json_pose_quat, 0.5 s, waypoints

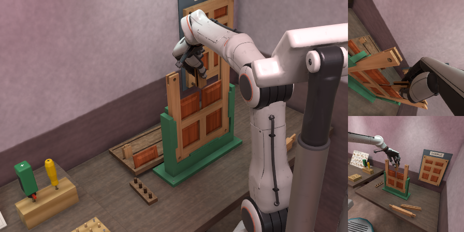R 524 -424 411, -20 -47 -86, 96 -28 -6, 19, tips 22 50 178, 30 90 181, 5 89 181, -14 57 94, -31 56 85. Base. Camera -205 745 1133, 49 -67 -55, -83 -56 -5
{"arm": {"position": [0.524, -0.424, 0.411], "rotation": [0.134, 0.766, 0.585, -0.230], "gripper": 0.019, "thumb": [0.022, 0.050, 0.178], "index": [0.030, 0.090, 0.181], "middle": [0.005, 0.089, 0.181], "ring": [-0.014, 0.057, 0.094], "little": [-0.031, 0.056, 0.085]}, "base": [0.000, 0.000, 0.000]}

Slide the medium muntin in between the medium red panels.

{"arm": {"position": [0.523, -0.421, 0.382], "rotation": [0.164, 0.772, 0.572, -0.223], "gripper": 0.004, "thumb": [0.023, 0.069, 0.172], "index": [0.029, 0.080, 0.179], "middle": [0.006, 0.077, 0.176], "ring": [-0.014, 0.057, 0.093], "little": [-0.030, 0.056, 0.085]}}
